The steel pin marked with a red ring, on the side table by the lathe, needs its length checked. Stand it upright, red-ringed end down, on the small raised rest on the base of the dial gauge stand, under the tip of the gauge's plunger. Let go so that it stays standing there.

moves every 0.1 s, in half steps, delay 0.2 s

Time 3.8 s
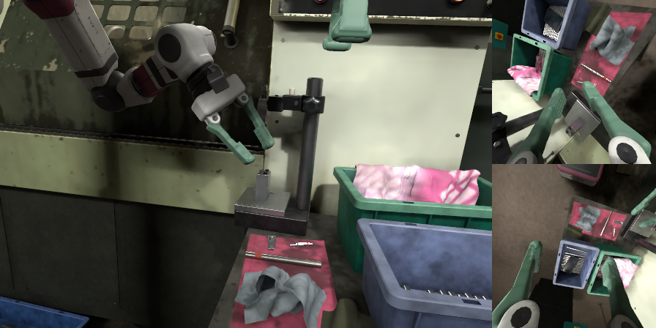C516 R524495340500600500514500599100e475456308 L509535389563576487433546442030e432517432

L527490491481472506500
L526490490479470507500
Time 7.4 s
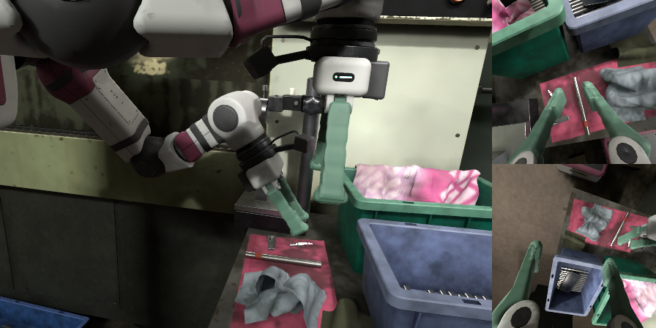C516 R524534340500600500514500599100e475495308 L527567383557582490482500402030e453551420

R499514498 L500514500e506520503
hold
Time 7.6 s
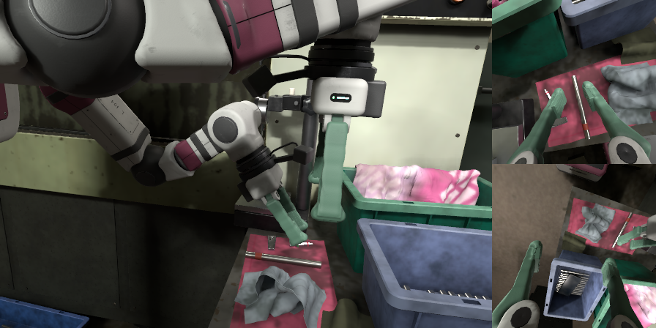C516 R524537340500600500514500599100e475498308 L527571383557582489482500402030e454555420

hold
hold
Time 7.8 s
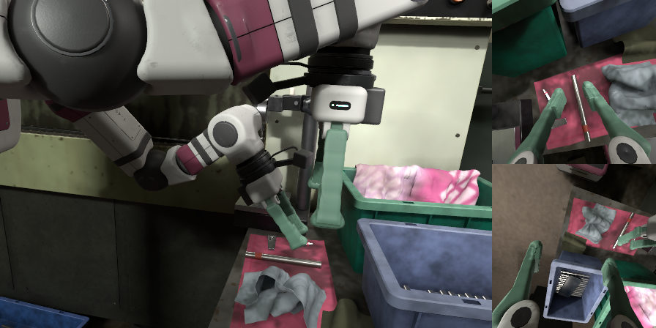C516 R524538340500600500514500599100e475499308 L527571383557582489482500402030e454555421

hold
hold
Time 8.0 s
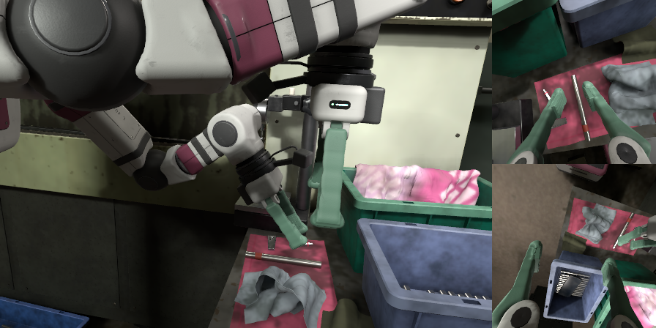C516 R524538339500600500514500599100e475499308 L527571383557582489482500402030e454555420

L498512501500500500490
R500500500 L497522499
L497530499
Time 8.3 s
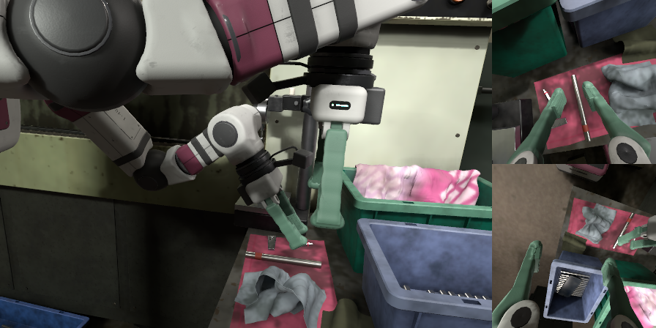C516 R524538340500600500514500599100e475499308 L527571383557582489482500402030e453556420

L497534499501498502500
L500534500
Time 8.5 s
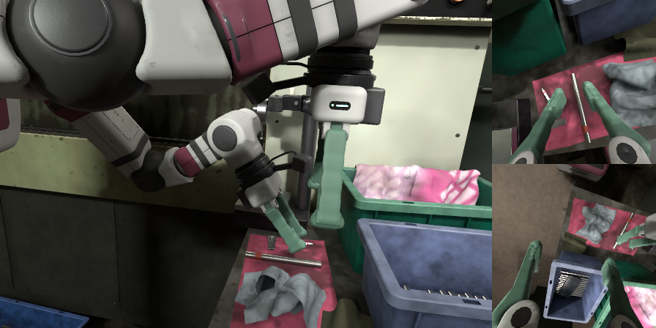C516 R524538340500600500514500599100e475499308 L527574383557582490482500402030e451557420

L500528500500500500500
L500518500
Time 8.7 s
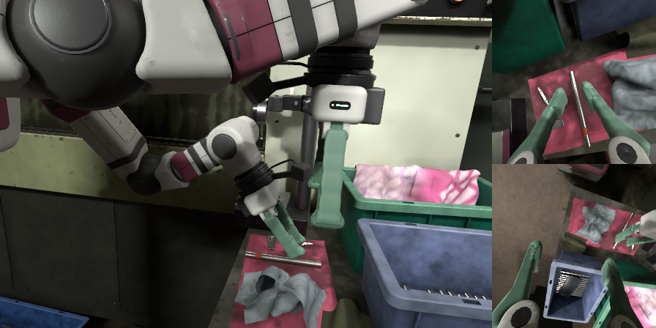C516 R524538340500600500514500599100e475499308 L526578383556582490483500402020e450559418

L500512500
hold
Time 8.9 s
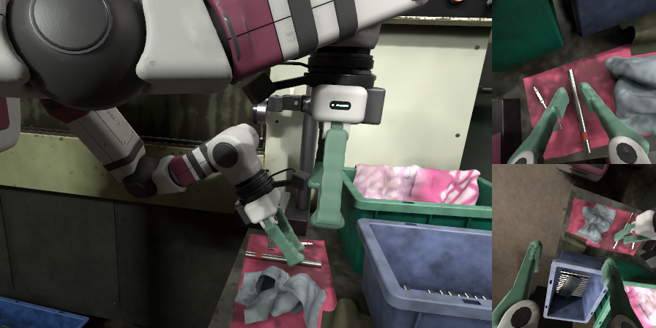C516 R524538340500600500514500599100e475499308 L526581383556582490483500402020e449559418

L498504501
hold
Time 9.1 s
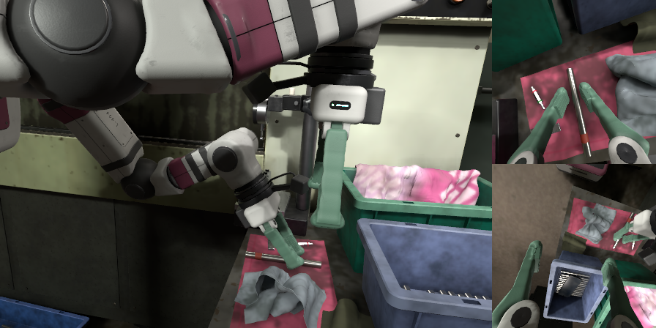C516 R524538340500600500514500599100e475499308 L527582383556582490482500402020e448560418

hold
L500504500500500500490
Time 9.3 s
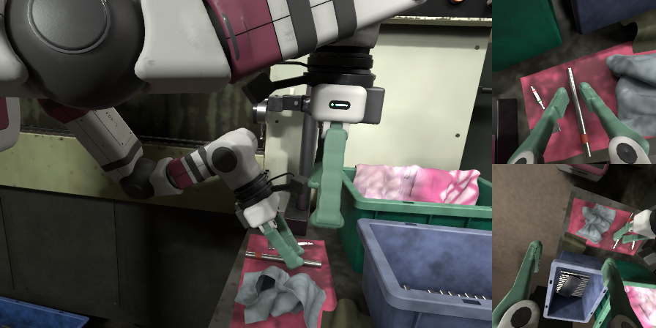C516 R524538340500600500514500599100e475499308 L526582383557582490482500402020e448560418

L500504500500500500490
L500504500501500502490
hold
L500504500500500500491
L498502501500500500494
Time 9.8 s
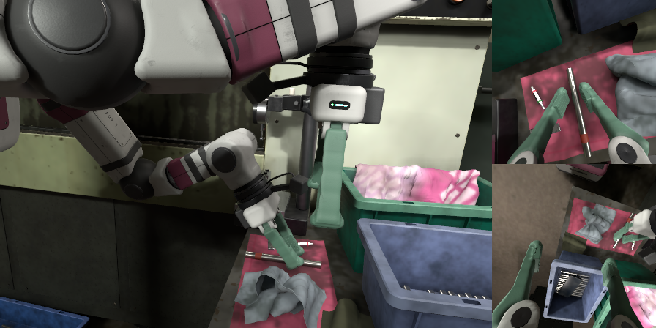C516 R524538340500600500514500599100e475499308 L526582383556582490482500402016e448560418

L498502501500500500494
L501502502500500500495
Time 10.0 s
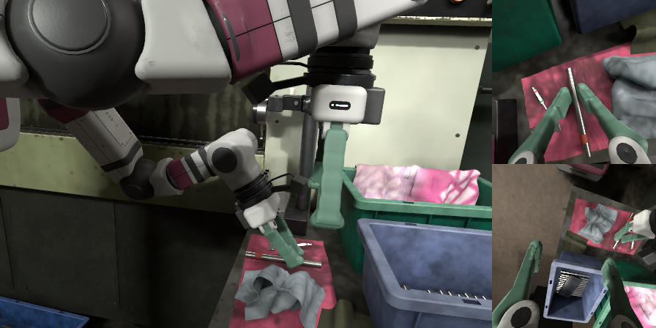C516 R524538339500600500514500599100e475499308 L526582382557582490482500402011e448560418

L500502500500500500495
hold
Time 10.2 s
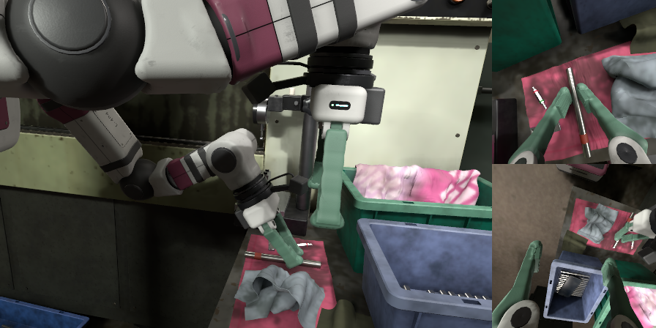C516 R524538340500600500514500599100e475499308 L526582383557582490482500402010e448560418

L500498500
L500490500
